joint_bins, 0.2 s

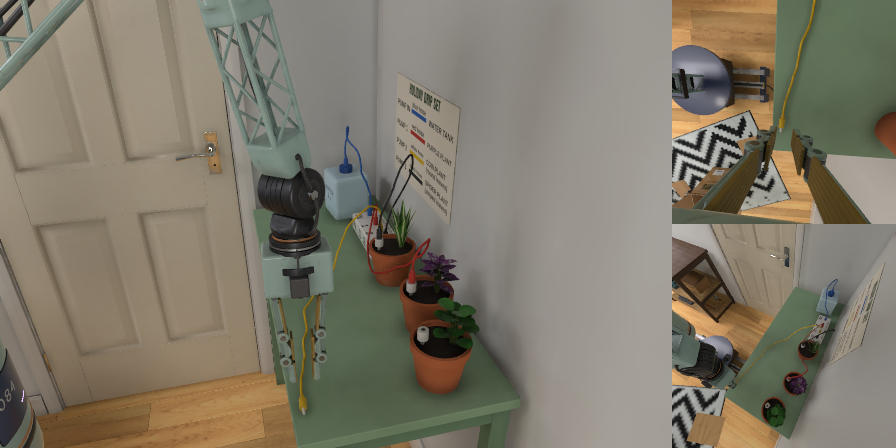R joints -1 45 123 -37 16 131, 655 -46 101, -2 -17 -99, 100 -8 -1, 30. Torso joints 232. Camera 572 -754 776, 19 86 -47, 97 -22 -3

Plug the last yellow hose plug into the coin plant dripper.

129 129 132 108 122 146 44 128
